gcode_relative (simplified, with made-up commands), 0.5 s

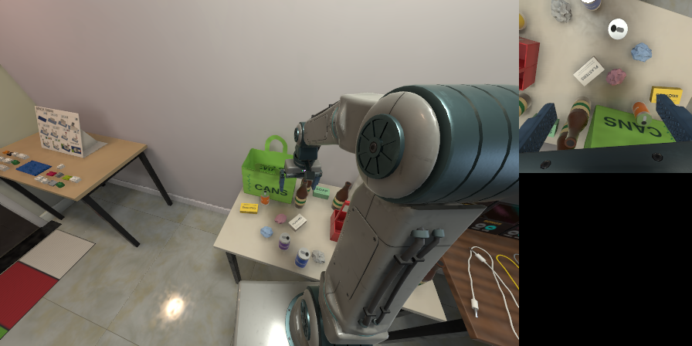R 442 17 1038, 0 0 -100, -9 100 0, 110. Base. Head 1 44. Camera 6 151 1528, 72 1 -69, 2 -100 0

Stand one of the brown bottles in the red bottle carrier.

G91 G1 X89.1 Y-45.1 Z-45.4 A0.1 B0.0 C14.0 S58.4
